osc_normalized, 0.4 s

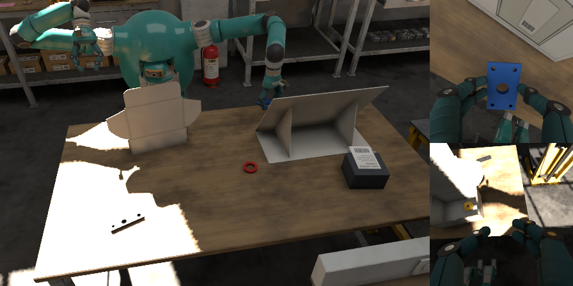R 401 -259 260, 57 0 -82, -1 -100 0, 36, tips 0 -27 145, 12 26 147, -12 26 147. L 498 453 70, -1 2 -100, 49 -87 -2, 49, tips 0 36 145, 12 -30 146, -12 -30 146. Base. Camera 1646 15 902, -74 13 -66, 18 98 0

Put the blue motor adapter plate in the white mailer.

[0.000, 0.000, 0.000, 0.000, 0.000, 0.000, 0.42, 0.000, 0.000, 0.000, 0.000, 0.000, 0.000, 0.000, 0.000, 0.000, -0.064, -0.518, 0.161, 0.034, -0.035, -0.100, 0.46, 0.000, 0.000, 0.000, 0.000, 0.000, 0.000, 0.000, 0.000, 0.000, 0.000, 0.000, 0.000]
